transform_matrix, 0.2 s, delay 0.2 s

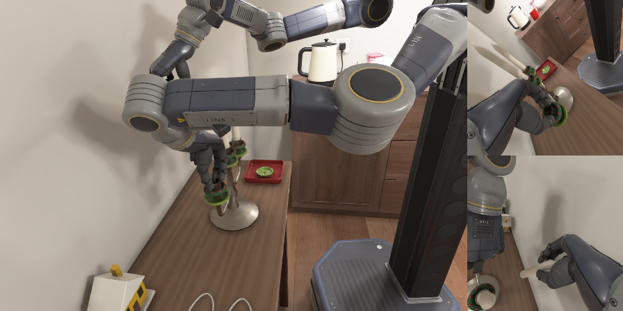R 630 123 1103, 0 0 -100, 89 46 0, 11, tips 15 32 125, 24 58 125, 6 58 126, -10 41 61, -21 40 55. L 552 242 969, 0 -1 -100, 40 92 -1, 21, tips 16 -29 124, 23 -64 125, 6 -65 125, -10 -40 57, -21 -41 52. Base. Camera 465 731 1288, 7 -88 -48, -99 -2 -11
right matrix: -0.464 0.886 0.003 0.630 0.886 0.464 -0.002 0.123 -0.003 0.002 -1.000 1.103; gripper: 0.011; thumb: 0.015 0.032 0.125; index: 0.024 0.058 0.125; middle: 0.006 0.058 0.126; ring: -0.010 0.041 0.061; little: -0.021 0.040 0.055
left matrix: -0.918 0.396 -0.005 0.552 0.396 0.918 -0.007 0.242 0.001 -0.008 -1.000 0.969; gripper: 0.021; thumb: 0.016 -0.029 0.124; index: 0.023 -0.064 0.125; middle: 0.006 -0.065 0.125; ring: -0.010 -0.040 0.057; little: -0.021 -0.041 0.052
base: 0.000 0.000 0.000

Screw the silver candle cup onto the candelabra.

right matrix: -0.464 0.886 0.003 0.630 0.886 0.464 -0.001 0.122 -0.003 0.002 -1.000 1.104; gripper: 0.000; thumb: 0.015 0.036 0.124; index: 0.023 0.056 0.125; middle: 0.006 0.056 0.125
left matrix: -0.961 0.276 -0.003 0.552 0.276 0.961 -0.002 0.240 0.002 -0.002 -1.000 0.969; gripper: 0.027; thumb: 0.016 -0.025 0.125; index: 0.024 -0.068 0.125; middle: 0.007 -0.068 0.125; ring: -0.009 -0.040 0.058; little: -0.021 -0.040 0.053
